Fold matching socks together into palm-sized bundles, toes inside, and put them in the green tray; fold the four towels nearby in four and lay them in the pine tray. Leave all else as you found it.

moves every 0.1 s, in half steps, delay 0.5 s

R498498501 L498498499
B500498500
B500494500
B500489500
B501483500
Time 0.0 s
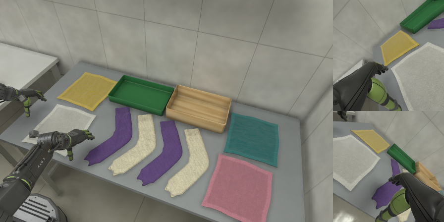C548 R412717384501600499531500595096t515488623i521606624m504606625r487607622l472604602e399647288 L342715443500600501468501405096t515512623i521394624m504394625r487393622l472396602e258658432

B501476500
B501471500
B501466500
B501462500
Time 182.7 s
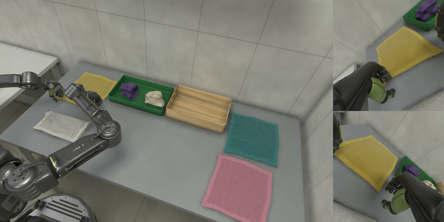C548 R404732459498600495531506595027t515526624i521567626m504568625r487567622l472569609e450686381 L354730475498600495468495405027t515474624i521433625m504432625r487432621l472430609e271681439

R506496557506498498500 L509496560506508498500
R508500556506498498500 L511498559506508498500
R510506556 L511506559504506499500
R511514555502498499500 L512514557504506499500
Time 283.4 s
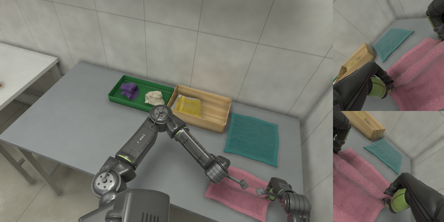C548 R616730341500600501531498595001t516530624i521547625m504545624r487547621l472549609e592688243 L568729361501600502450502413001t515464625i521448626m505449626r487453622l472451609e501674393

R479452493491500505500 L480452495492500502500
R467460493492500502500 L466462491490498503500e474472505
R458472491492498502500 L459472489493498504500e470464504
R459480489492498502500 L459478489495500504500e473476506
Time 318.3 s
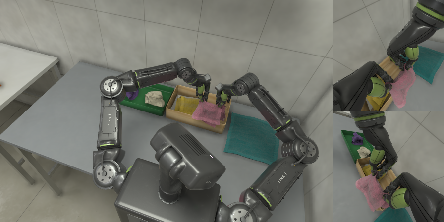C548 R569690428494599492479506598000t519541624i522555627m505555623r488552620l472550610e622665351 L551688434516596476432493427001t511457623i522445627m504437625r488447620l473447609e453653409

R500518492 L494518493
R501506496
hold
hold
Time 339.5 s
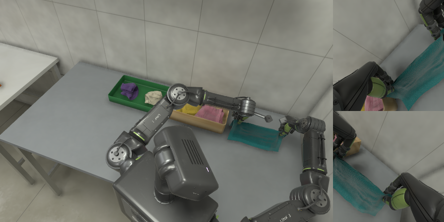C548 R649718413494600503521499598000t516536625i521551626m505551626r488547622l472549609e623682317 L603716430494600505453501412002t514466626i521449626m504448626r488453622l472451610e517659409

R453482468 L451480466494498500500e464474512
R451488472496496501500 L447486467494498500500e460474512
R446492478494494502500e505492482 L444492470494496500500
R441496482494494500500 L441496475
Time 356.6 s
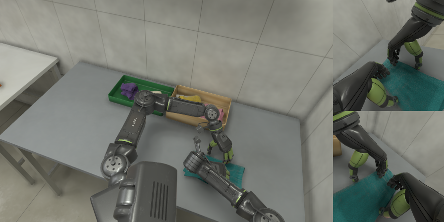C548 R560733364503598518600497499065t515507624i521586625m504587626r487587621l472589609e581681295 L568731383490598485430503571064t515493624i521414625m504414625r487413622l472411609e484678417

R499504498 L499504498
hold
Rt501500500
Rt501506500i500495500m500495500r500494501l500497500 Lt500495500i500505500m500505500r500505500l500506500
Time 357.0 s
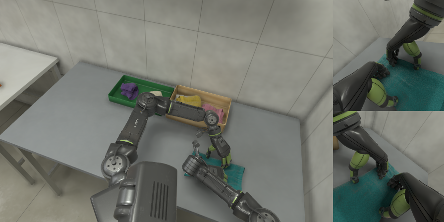C548 R560741364504598518600497497065t515507624i521586625m504587626r487587621l472589609e580686296 L568739382489598485432503573064t515493624i521414625m504414625r487413622l472411609e485681417

hold
Rt500506500i500495500m500495500r500495500l500497500 Lt500495500m500505500r500505500l500505500
R499502496t500505500i500495500m500495500r500495500l500496500 Lt500495500i500505500m500505500r500505500l500505500
Rt500505500i500495500m500495500r500495500 Li500505500m500505500r500505500l500506500
Ri500495500m500495500r500495500l500496500 Lt500496500i500505500m500505500r500505500
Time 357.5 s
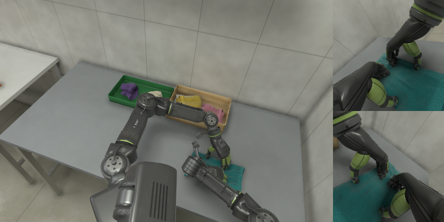C548 R560742364504598518600496497065t515507624i521586625m504587625r487587621l472589609e580686296 L568740382490598485431504573064t515493624i521414625m504414625r487413622l472411609e485682417

Rt499504500i500495500m499495500r500495500l500497500 Lt500496500i500505500m500505500r500505500l500505500
Rt499504500i500495500m499495500r500495500l500497500 Lt500496500i500505500m499505500r500505500l500506500
Rt499504500i500495500m499495500r500495500l500497500 Lt500496500i500505500m499505500r500505500
Rt500504500i500495500m500495500r500495500l500497500 Lt500495500i500505500m500505500r500506500l500505500
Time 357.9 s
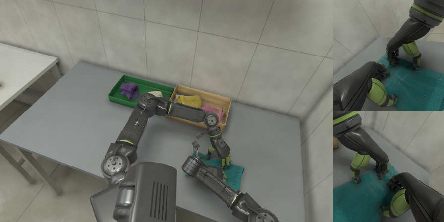C548 R560742364504598518600496497055t516512624i521581625m504582625r487582622l472585610e580686296 L568740382490598485432504573055t515489624i521419625m504418625r488418622l472418609e485682417

Rt500504500i500495500m500495500r500495500l500497500 Li500506500m500506500r500506500l500505500
Rt500504500i500495500m500495500r500494500l500497500 Lt499495500i500506500m500506500r500506500l500505500
Rt500499500i500495500m499495500r500494500l500497500 Lt499495500i500506500m500506500r499506499l500505500
Ri500495500m499495500r500494500l500497500 Lt500495500i500506500m500506500r499506499l500505500
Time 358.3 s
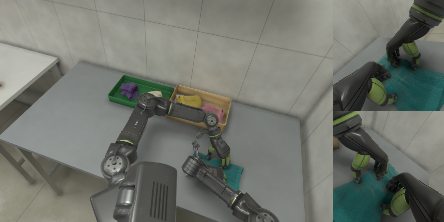C548 R560742364504598519600496497046t515516624i521575625m504578625r488577622l472580610e580686296 L568740382490598485432504573046t515485624i521426626m504423626r488423622l472425609e485682417

Ri500495500m499495500r500494500l500496500 Lt500495500i500506500m500506500r500506499l500505500
Ri500495500m500494500r500494499l500496500 Lt500494500i500506500m499507499r500505500l500505500
Ri500494500m500494500r500494499l500496500 Lt500494500i500507500m499507499r500505500l500505500
Ri500494500m500494500r500494499l500495500 Lt500494500i500507500m499507499r500505500l500505500
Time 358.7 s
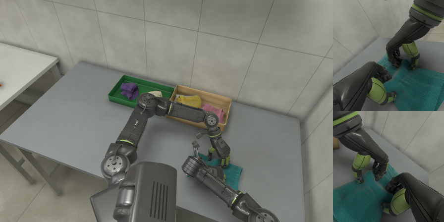C548 R560742364504598519600496497037t515519624i521569625m505574626r488572622l472576610e580686296 L568740382490598485432504573036t515481624i521432626m504428626r488428622l472432609e486682417

Ri500494500m500494500r500495500l500495500 Lt500494499i500507499m500507499r500506500l500505500
Ri500494500m500494500r500496500l500494500 Lt499494499i500508499m500506499r500506500l501505500
Ri500493499m500494499r500496500l500494500 Lt499494500i500508499m500506500r500506499l501505500
Ri500493499m499494499r500495500l500494500 Lm500506500r500507499l500505500
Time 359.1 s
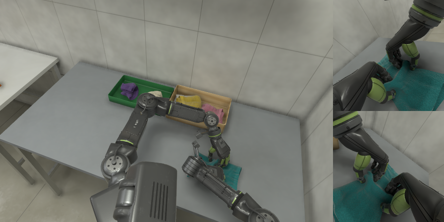C548 R561742364504598519600496497033t515518624i521563626m504569626r488567622l472572610e580686296 L568740382490598485432504573026t515476625i521438626m505433626r488434622l472438609e486682417

Ri500493499m499494499l500494500 Lt499494500i500507498m500506500r500507499l500505500
Rm500495500r500495500l500494500 Lt499497499m500507499l500504500
Ri500495499m500495500r500495500l500494500 Lm500508499r500507499
Rm500495500r500495500l500494500 Lt500494498i499503499m500503498r500508499
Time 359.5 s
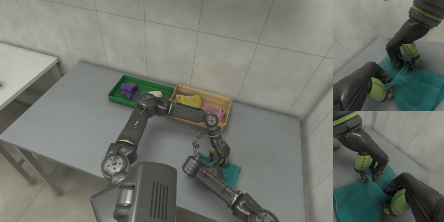C548 R561742364504598519600496497027t515518624i521557626m505563626r488561622l472566610e580686296 L568740382490598485432504573014t516471624i521445626m504439626r488438622l472444609e486682417

Rm500494500r500495500l501494499 Lt501481495i498508497m501505497r500510499
Rm500494499r500495500l501494499 Lt502469489i498515494m501508495r501507498
Rt499505500m500499499r500495500 Lt504461483i498520491m501510495r501507497
Rt500519497i498492497m500496498l500498500 Lr501508496
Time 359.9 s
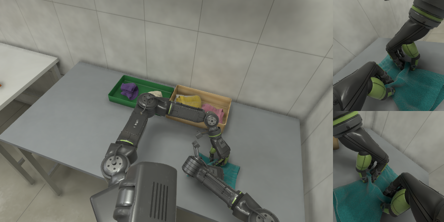C548 R561742364504598519600496497022t516518624i522550626m504558625r488556622l472558610e580686296 L568740381490598485432504573009t515470626i522449626m504443627r488443622l472450609e486682417

Rt502531492i498486493m500493496 Lt503463483i495519491m500509496r501506497
Rt503538487i497482491m500490496 Lt504463483i497520490
Rm501490496
R498504494498500501500 Li497521490
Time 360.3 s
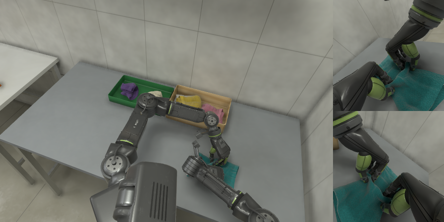C548 R561742364504598519600496497019t516517624i522548625m504553626r488550622l472551609e580686296 L568740381490598485432504573005t516468625i522449626m504446625r487448623l472451609e486682417

Rt503533487m501490496
Rt503534486m500489495
hold
Rt503535486m501489495 Lt504463483
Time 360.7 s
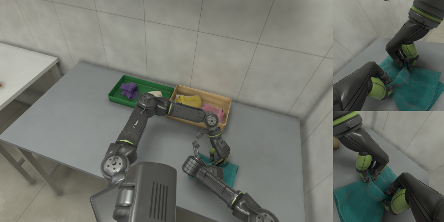C548 R561742364504598519600496497007t515527624i519548625m504550624r488547622l472549609e580686296 L568740381490598485432504573003t516466625i522449626m504447625r488449622l472451609e485682417

hold
Lm501509496
Rm503489495
Lm501510495
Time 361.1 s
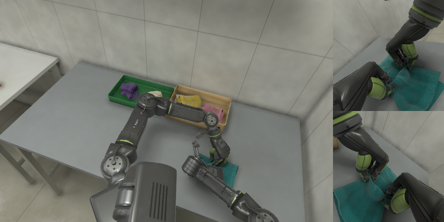C548 R561742364504598518600496497005t516528624i521548625m504549625r488547622l472549609e580686296 L568740382490598485432504573003t516466625i522449626m503447625r488449622l472451609e485682417

hold
Rt503536485
hold
hold
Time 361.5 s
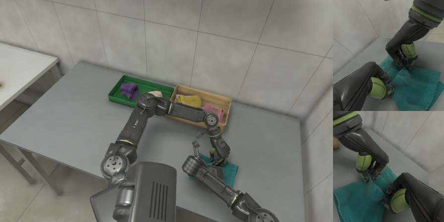C548 R561742364504598519600496497005t516528624i521548625m502548625r488547622l472549609e580686296 L568740382489598485432504573003t516466625i522449626m503447625r488449622l472451609e486682417

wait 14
R497496497 L499494502
R497486497 L501484502
R499474498501500502500 L500472500i497523489
R499462496 L499462498502500501500
R498456494 L499456498
R499456496e501474498 L501456498
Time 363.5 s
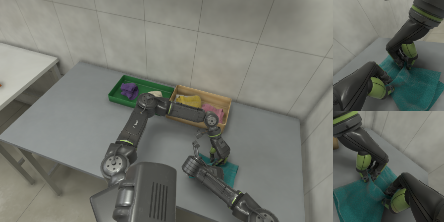C548 R561742364504598518600496497005t517528624i522548625m505548626r488547622l472549609e580686296 L568740382489598485432504573003t516466625i522449626m503447625r488449622l472451609e486682417

R499458496501500502500e499468498 L500456500
R499458496e499460496 L500456500
R499458496501498502500e498454494 L500458500501498502500
R499456498501494502500e498460494 L500454500501496502500
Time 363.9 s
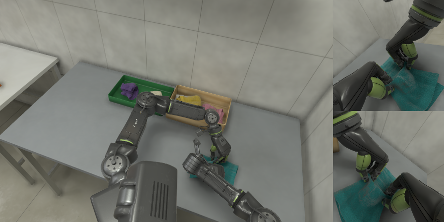C548 R561737364504598518600497497005t517529624i522548625m505548626r488547622l472549609e580684296 L568735382489598486432503573003t516466625i522448626m503447625r488451621l472451609e485680417

R499456496501492502500e499458490 L500454500501494502500
R499456496500490500500e497450488 L500454500502494501500
R501456498500490500500e500460485 L498456501502494501500
R501458498501490502500e502470485 L499456502500494500500
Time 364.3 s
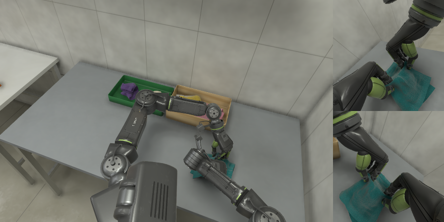C548 R561728364503598519600498497005t517529624i522548625m505548626r488547622l472549609e580677295 L568726382488598486432502573003t516466625i522448626m503447625r488451621l472451609e485676417

R502458499501490502500e499464484 L499456502500492500500
R504458499501490502500e496458485 L499458502501492502500
R503462497501490502500e498468484 L499462502501494502500
R501468498501492502500 L499466502502496499500
